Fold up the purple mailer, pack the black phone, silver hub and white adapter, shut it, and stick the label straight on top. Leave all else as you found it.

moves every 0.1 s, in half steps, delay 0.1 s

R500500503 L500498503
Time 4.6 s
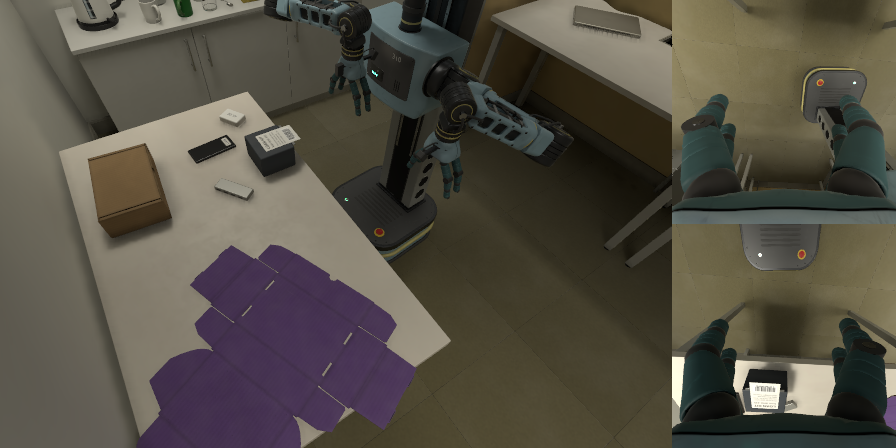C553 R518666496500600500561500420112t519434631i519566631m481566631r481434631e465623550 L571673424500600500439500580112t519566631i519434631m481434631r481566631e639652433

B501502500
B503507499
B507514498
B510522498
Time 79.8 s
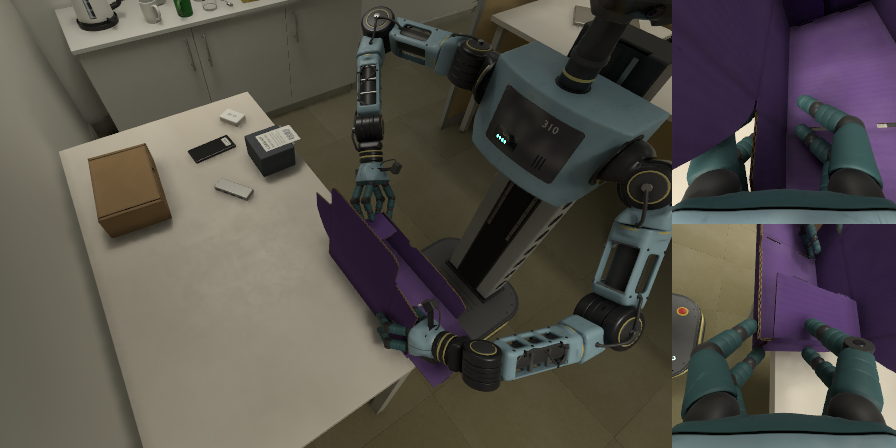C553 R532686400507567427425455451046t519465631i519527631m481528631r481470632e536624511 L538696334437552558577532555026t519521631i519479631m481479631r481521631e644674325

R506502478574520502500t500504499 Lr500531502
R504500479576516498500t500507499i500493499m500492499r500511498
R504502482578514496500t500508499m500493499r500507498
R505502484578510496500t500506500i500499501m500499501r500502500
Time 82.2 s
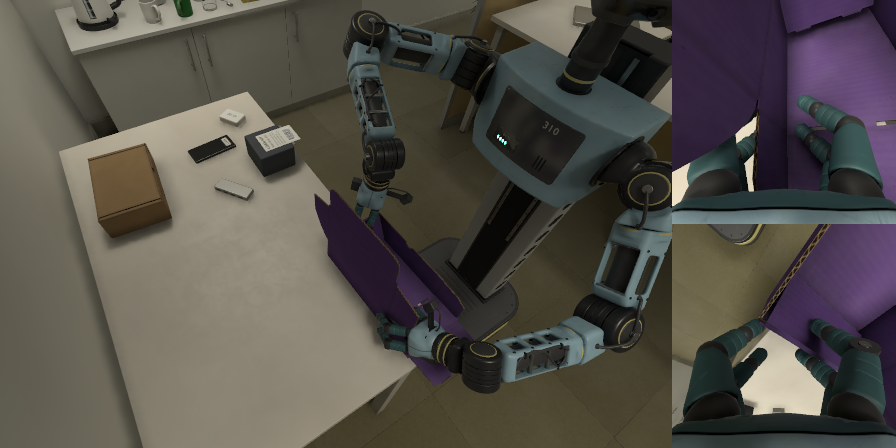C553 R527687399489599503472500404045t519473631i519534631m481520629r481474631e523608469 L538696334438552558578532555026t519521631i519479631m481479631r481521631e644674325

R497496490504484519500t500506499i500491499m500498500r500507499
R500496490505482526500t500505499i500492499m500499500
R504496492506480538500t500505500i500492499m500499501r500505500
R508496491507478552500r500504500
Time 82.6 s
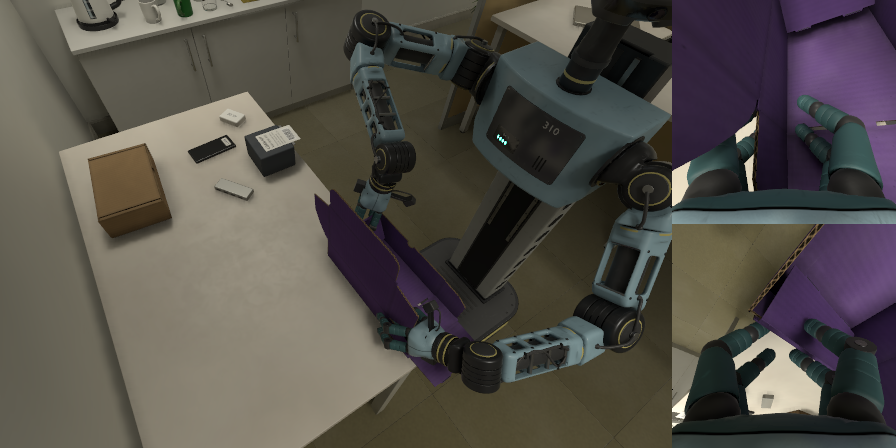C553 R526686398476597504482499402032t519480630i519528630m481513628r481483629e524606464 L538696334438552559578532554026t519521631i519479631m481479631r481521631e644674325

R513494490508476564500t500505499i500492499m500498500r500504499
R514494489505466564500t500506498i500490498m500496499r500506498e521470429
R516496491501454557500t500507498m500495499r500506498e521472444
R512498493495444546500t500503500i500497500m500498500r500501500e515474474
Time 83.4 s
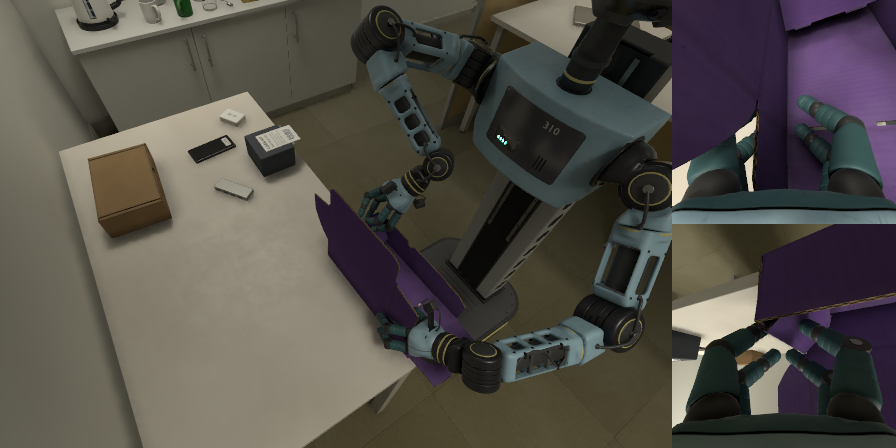C553 R528684395435572477532499405029t518480631i519525630m481511628r481487629e527599458 L538696334438552559578532554026t519521631i519479631m481479631r481521631e644674325

hold
Ri500502500 Li500506499
hold
hold
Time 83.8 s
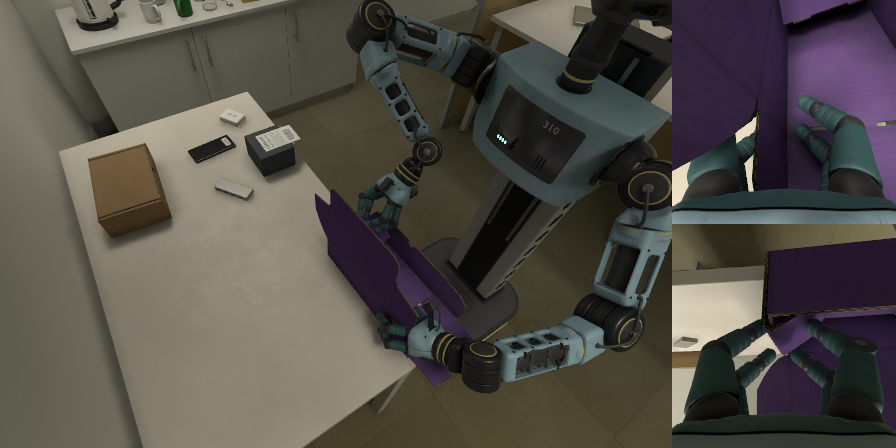C553 R528684395443574463551497414036t518477631i519530631m481515629r481483629e525601467 L538696334438552558578532554026t519521631i519479631m481479631r481521631e644674325

hold
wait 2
Ri500500499 Li500506498
R497502500t500500499
hold
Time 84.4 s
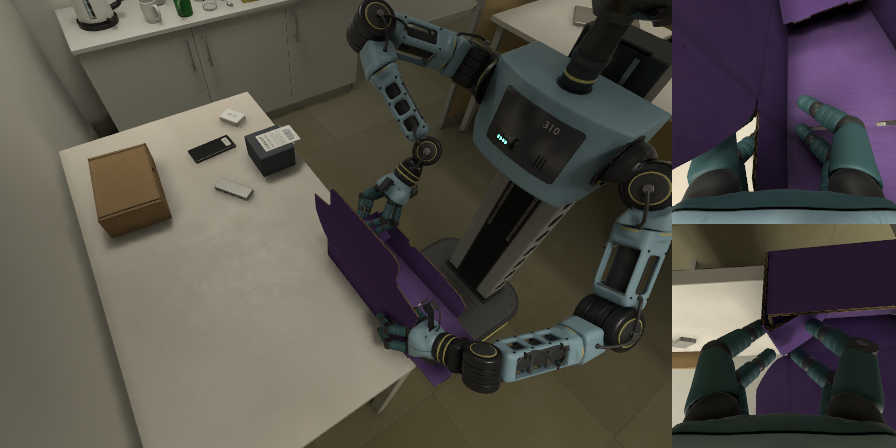C553 R528684395444574463551496414037t518477631i519530630m481516629r481483629e525601468 L538696334438552559578532555026t519521631i519479631m481479631r481521631e644674325

hold
Ri500499500
hold
Rt500500501
Rt500497501i500501501m500506501r500494501
Ri500502501m500509501r500493501
Rt500497500i500502501m500509501r500493501
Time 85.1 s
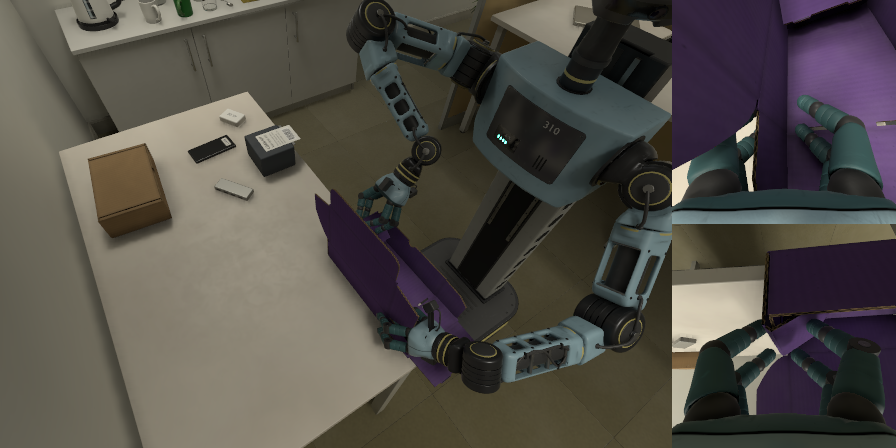C553 R528684395444574463551496414038t518477630i519531630m481517629r481482629e525601468 L538696334438552559578532555026t519521631i519479631m481479631r481521631e644674325

Rt500498500i500502501m500506501r500495501
Ri500502501m500504501 Lr500527502
hold
hold
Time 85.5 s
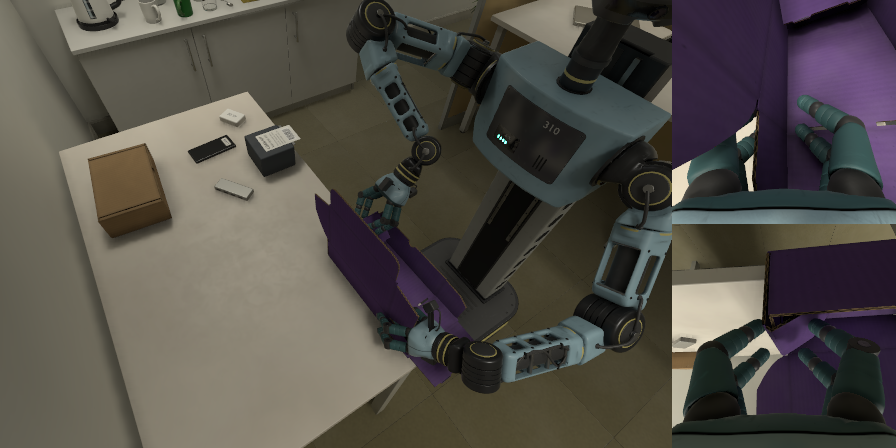C553 R528684395444574463551496414045t518474631i519534631m481526631r481474631e525601468 L538696334438552559578532555026t519521631i519479631m481479631r481521631e644674325

hold
R492506496511496482500e496512531
R487512492522490463500i500499499r500501500e497512540
R483520490531490449500t500503500i500493499m500494499r500506499
R485524486537490447500t500505499i500490498m500492498r500508498
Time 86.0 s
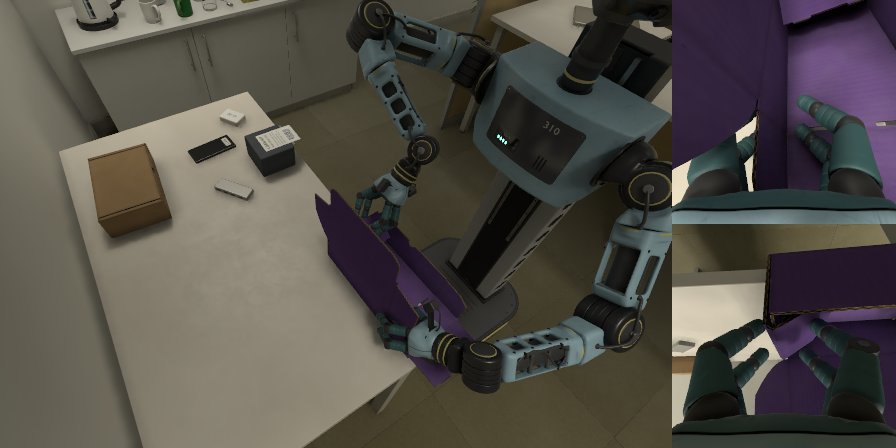C553 R527686394453582468553497415045t518474631i519534631m481526631r481475631e525603472 L538696334438552559578532555026t519521631i519479631m481479631r481521631e644674325

R488530484545494451500t500505499m500492498r500508498
R495536484549496458500t500498500i500493500m500503501r500496501 Li500505498
R498530487538498471500t500497501i500494501m500506502
Rm500507502r500493502
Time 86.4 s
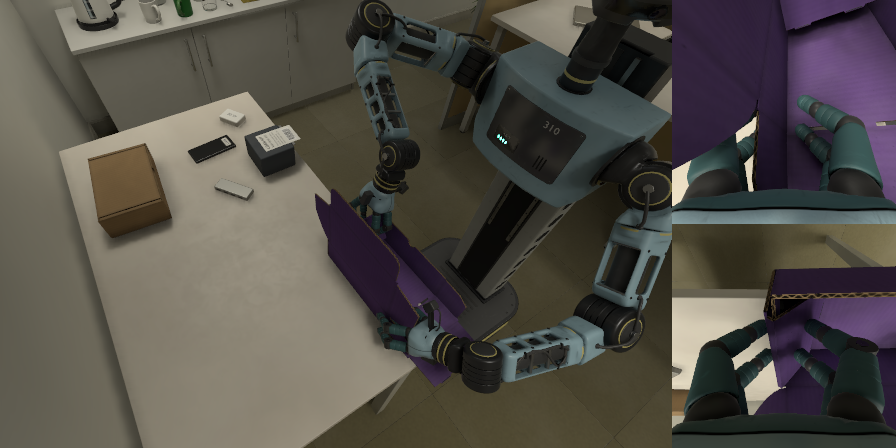C553 R526690393478597488556502417036t518476630i519528630m481521630r481478630e525603465 L538696334438552559578532555026t519521631i519479631m481479631r481521631e644674325

R499514498511500494500i500495501m500505501
Rm500502500r500499500
Ri500496501m500499500
Rm500499500 Li500506498
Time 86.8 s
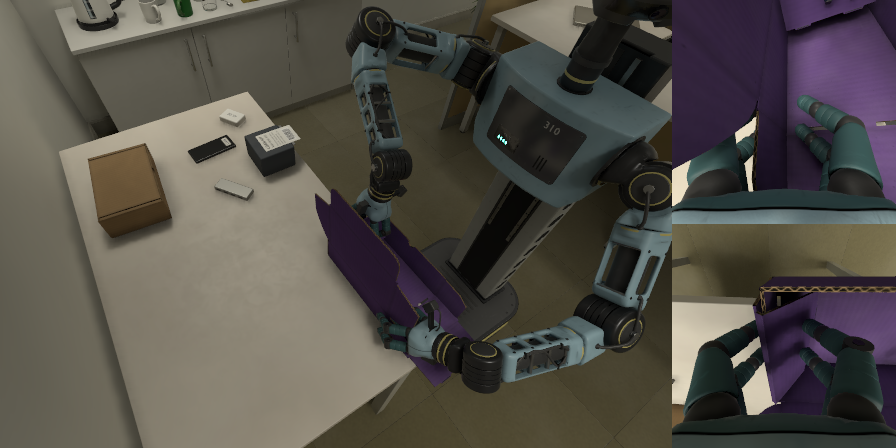C553 R527691392483598494556504417036t518475631i519526631m481527631r481474631e525604463 L538696334438552559578532554026t519521631i519479631m481479631r481521631e644674325

R498512504t500504499i500494499m500494498r500507498
R496518505506500505500t500506499i500492498m500492498r500509498
R496524505510500507500t500505499
R496528505512500509500i500492499
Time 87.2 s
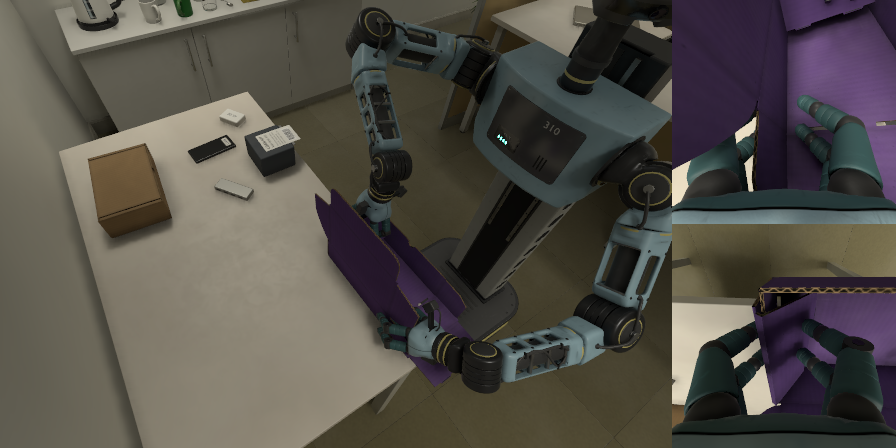C553 R526692392482598495556506417032t518477630i519525630m481522630r481477630e525604461 L538696334438552559578532554026t519521631i519479631m481479631r481521631e644674325

R496530505512500509500
R495534506512500509500i500493500
R494536509514500509500
R493538510514498509500
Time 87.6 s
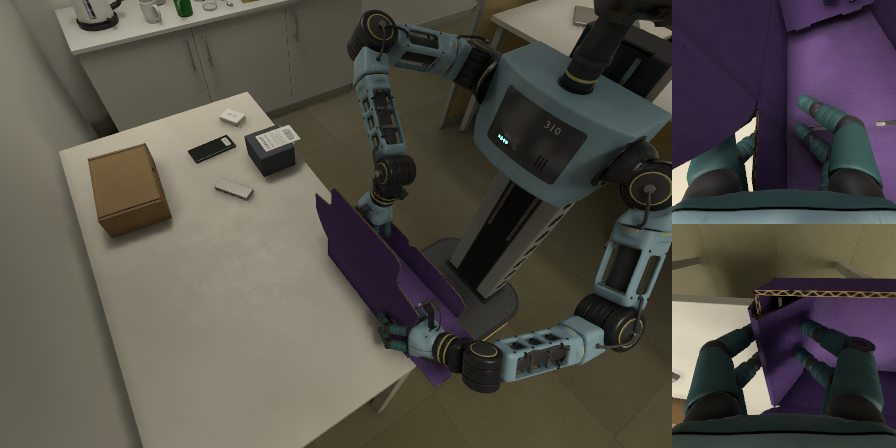C553 R527693392479598499555511417032t518477630i519524629m481520629r481476630e525604459 L538696334437552559577532554026t519521631i519479631m481479631r481521631e644674325

R491538512514498509500
R490538513 Lr500528502
R491538514510500507500
hold
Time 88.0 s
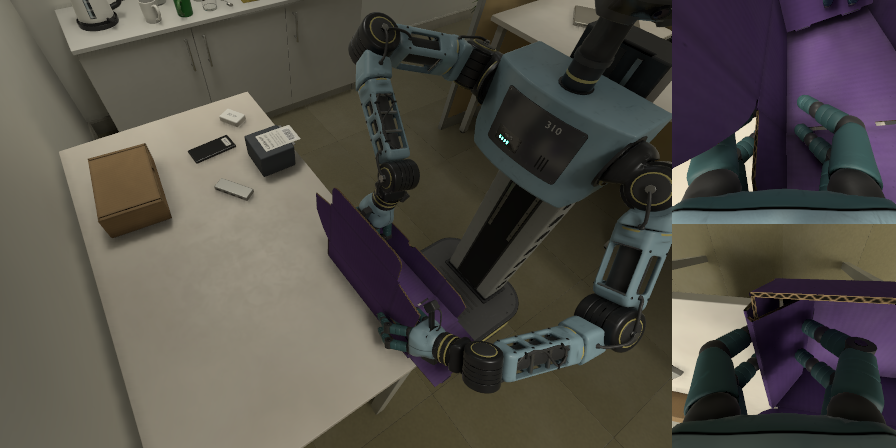C553 R527693392477597502555515418033t518476630i519526629m481520629r481476631e525604456 L538696334437551559577532554026t519521631i519479631m481479631r481520631e644674325

R490536513509500506500 Li500507499
R488536514511500504500 Lr500529502
R490536513512500506500
hold
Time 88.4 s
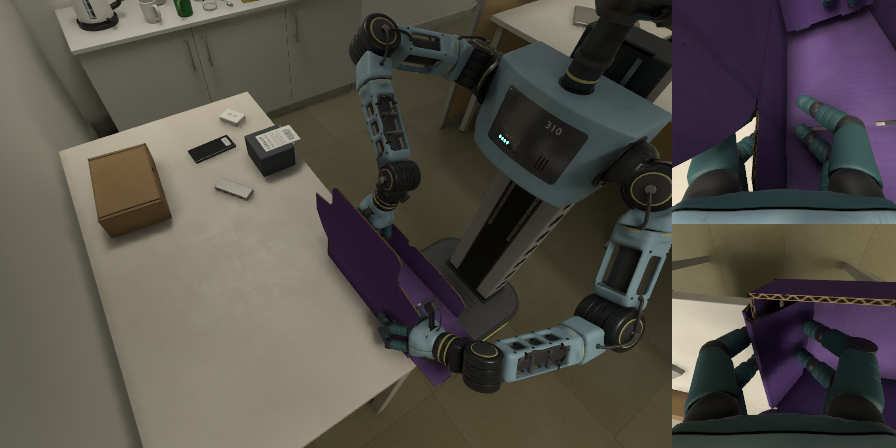C553 R527694392476597504555517418034t518476630i519526629m481521629r481476631e526604455 L538696334437551559577532555026t519521631i519479631m481479631r481520631e644674325

R490536513513500508500
R490534513513500508500
R488534514509500506500 Li500507498
R489534516500500500500
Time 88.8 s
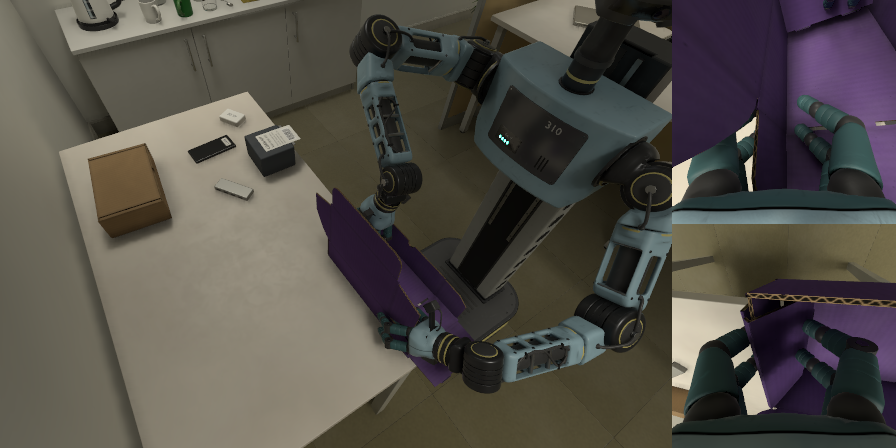C553 R527694392475597506555519419034t518476631i519527629m481521629r481475631e526604454 L538696334437551559577532555026t519521631i519479631m481479631r481521631e644674325

R488534517491500494500e493510523 Lr500530502
R486534518487500490500e489514536
R486534518483500488500e490514543
R488532517483500488500
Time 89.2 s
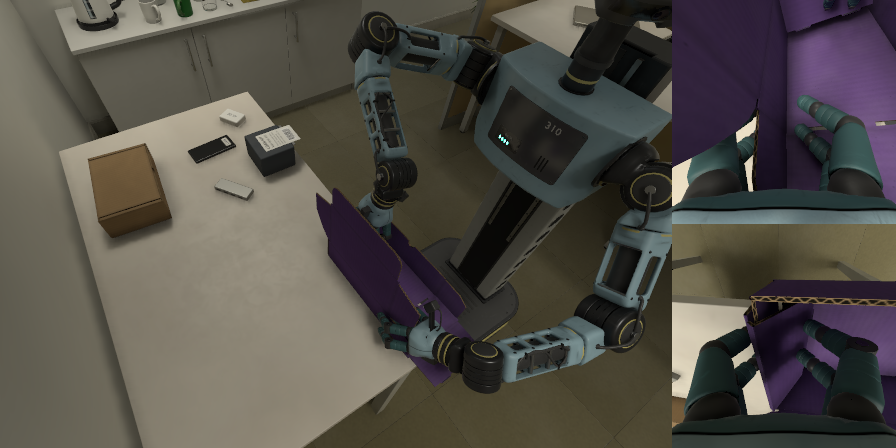C553 R526694392480598497556508417034t518477630i519527629m481522629r481477630e525605460 L538696334437551559577532555026t519521631i519479631m481479631r481521631e644674325

R488530517487500490500 Li500507497
hold
R490528513500500497500 Lr500530501
hold
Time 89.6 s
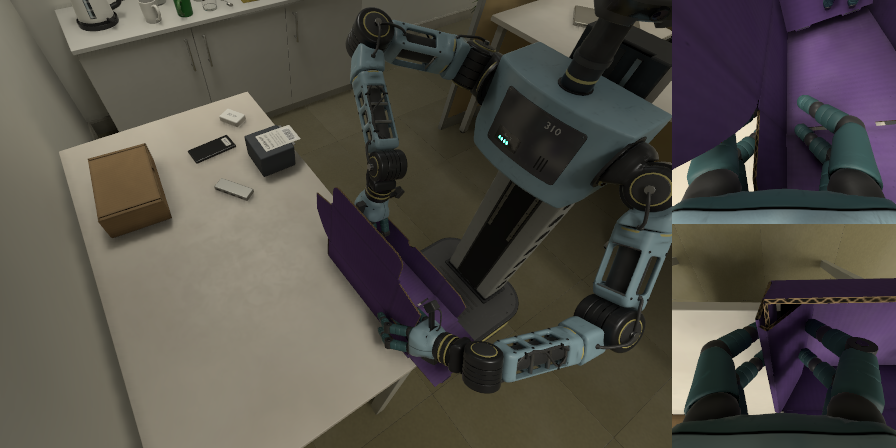C553 R526695393486598488556498417034t518479630i519529630m481524629r481479630e524606466 L538696334437551559577532554026t519521631i519479631m481479631r481521631e644674325

hold
Li500506498
R493524510505500504500i500492500m500495500r500503500
R496508508495502514500t500501500i500497500m500498500r500501500 Lr500530502
R500488507484502522500t500499500i500501500m500501500r500499500e497506532
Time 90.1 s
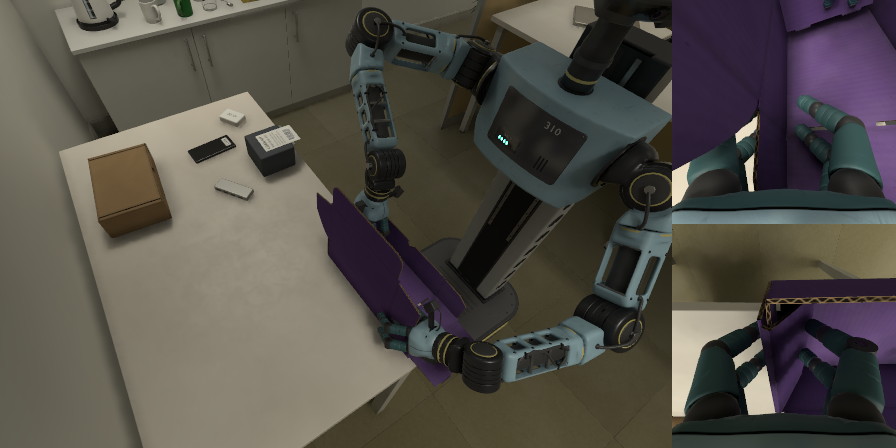C553 R526695393486598487556497417034t518479630i519529630m481525629r481479630e524606467 L538696334437551559577532554026t519521631i519479631m481479631r481521631e644674325

R503468508472504529500e498508554 Li500506499
R502450509462506526500e503504573 Lr500530502
R496436515455510514500t500499500r500499500 Li500505499
R488432527452516493500t500498500i500498500m500498500r500498500
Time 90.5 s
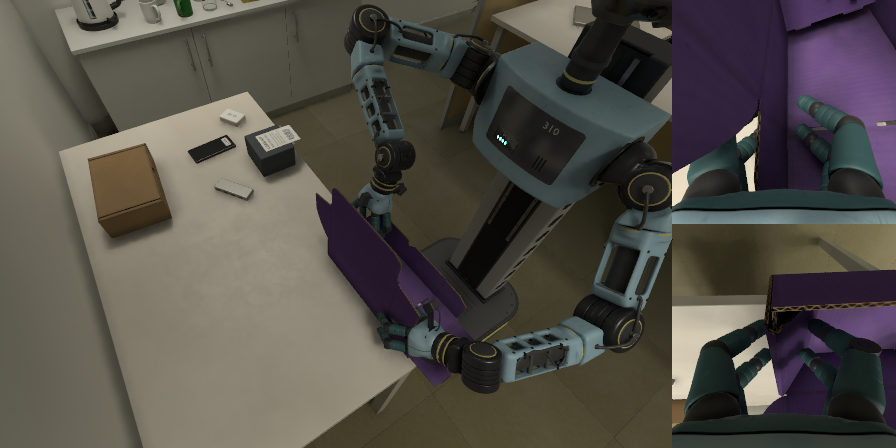C553 R526689394473592473555491417039t518478630i519532630m481526629r481478630e524606478 L538696334438552559578532554025t519521631i519480631m481479631r481522631e644674325

R473440541459520463500
R462452549472522436500t500497500i500501500m500501500r500497500
R459470549492524420500 Li500504499
R463482543509526413500t500494500i500504500m500504500r500494500
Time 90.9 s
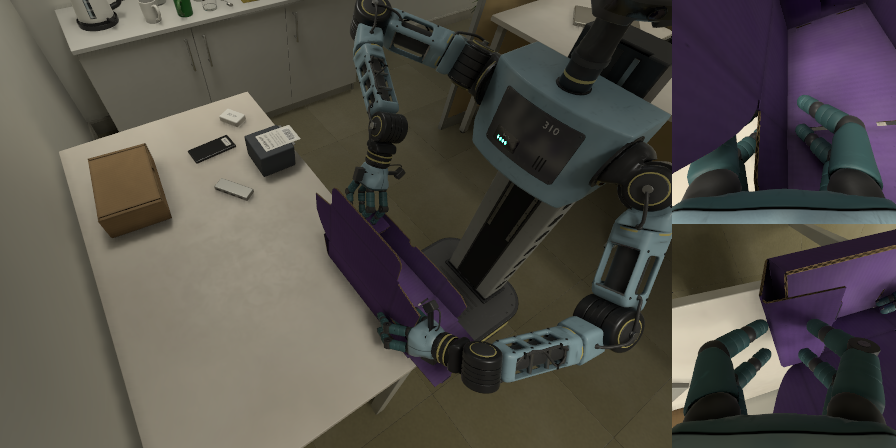C553 R523681399483589458544468416040t518476630i519531630m481525629r481477630e528609495 L538696334438552559578532554025t519521631i519480631m481479631r481522631e644674325

R472492539522526410500m500505501r500494501
R479496536530526410500t500493501i500505501m500506502r500492501e483506465
R487498535531526409500i500501501m500505501 Lr500529502
R491500532532526410500t500495501i500501501m500506501r500494501 Li500504499
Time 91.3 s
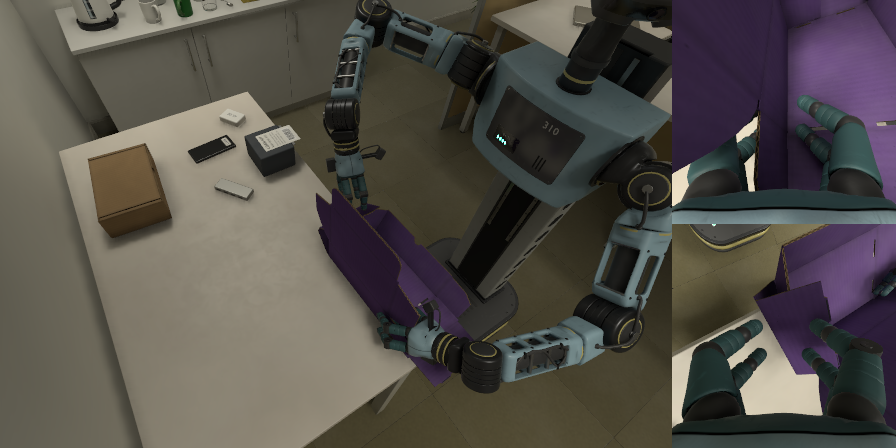C553 R519679407521591465513462409049t518470630i519535630m481530630r481470631e528612497 L538696334438552559578532554025t519521631i519480631m481479631r481522631e644674325

R496500528524532416500t500496500r500496500 Li500503499
R502506526514542426500t500495500i500503500m500506500r500494500 Lr500529503
R508516527499560443500
R515528529489574458500t500495500i500505500m500506500r500494500 Lr500528503
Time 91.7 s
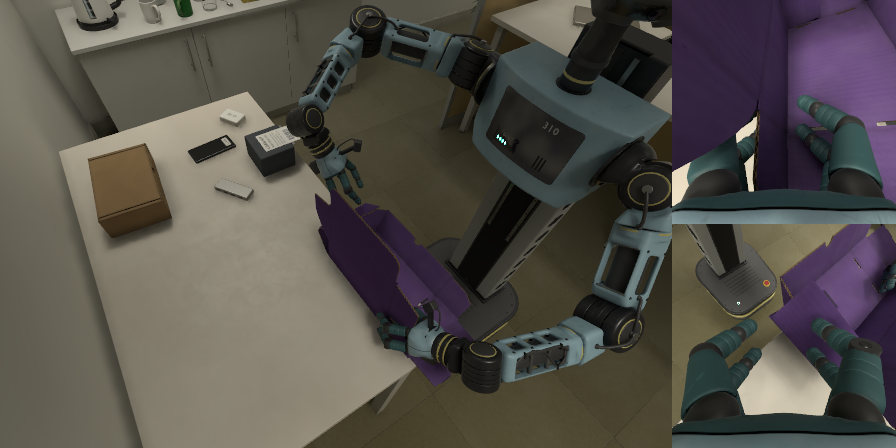C553 R518678412556577470481476405057t518464631i519536631m481535631r481464631e525615491 L538696334438552559578532554026t519521631i519479631m481479631r481522631e644674325

R519538531483586468500
R521544527479590473500t500495500i500505500m500506500r500495500
R523548517480584480500m500504500
R525548506480576490500t500495500i500505500m500505500r500495500
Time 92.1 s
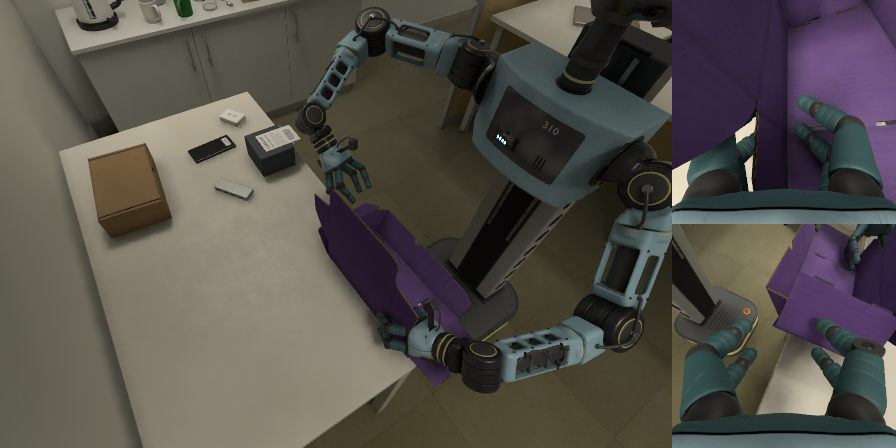C553 R521683416552562440438479424066t518459631i519541631m481541631r481459631e533622507 L538696334438552559578532554027t519521631i519478631m481479631r481521631e644674325

R528552494480568497500i500504500m500504500
R529550485484560502500t500495500i500505500m500505500r500495500 Li500505499
R529538478488542507500i500504500r500496500
R526522475491524512500t500495500i500505500m500505500r500495500
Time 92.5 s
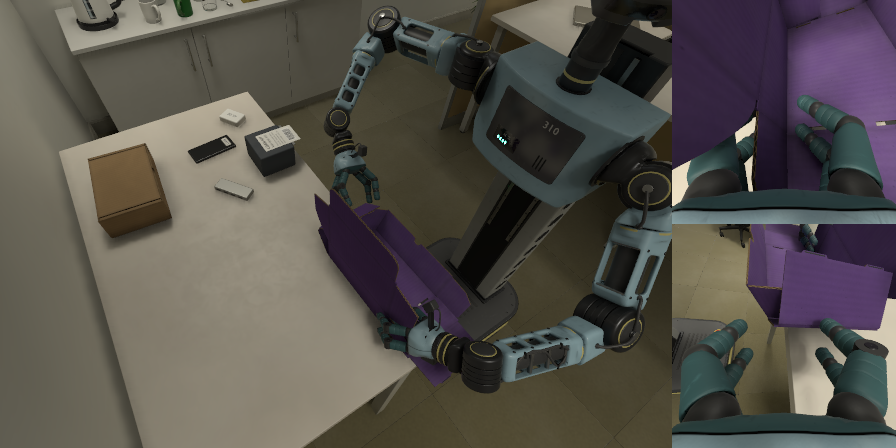C553 R524691416526552418413475457076t518454631i519546631m481546631r481454631e543626519 L538696334438552559578532554027t519521631i519478631m481479631r481521631e644674325

R525508471495510516500t500497500
R526502468496504518500t500496500i500505500m500505500r500495500 Lr500528502
R527490459497502522500i500504500
R529482455497500525500 Li500506499
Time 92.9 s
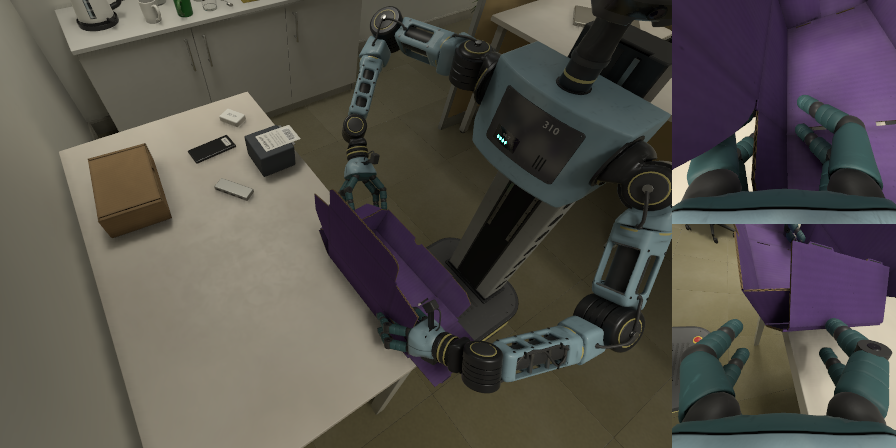C553 R528693412513550414411467468087t518449631i519552631m481551631r481450631e544627520 L538696334438552558578532554027t519521631i519478631m481479631r481521631e644674325

R521482462497500520500
hold
R504494489499500506500 Li500506498
hold
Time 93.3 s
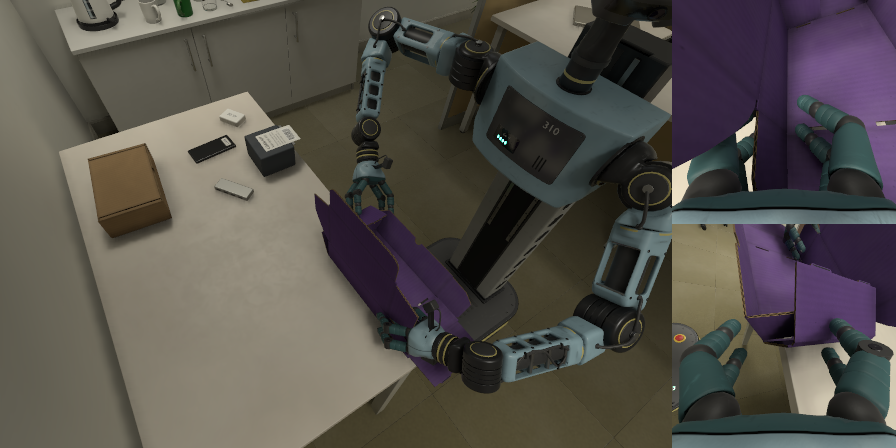C553 R532691406506549413415456469092t518447631i519555631m481553631r481447631e543627519 L538696334438552559578532554026t519521631i519478632m481479631r481521631e644674325

Ri500498501
Ri500498500
hold
R499498496t500502500i500497500m500497500r500503500
R498496494501498502500t500510501i500485502m500484501r500515501
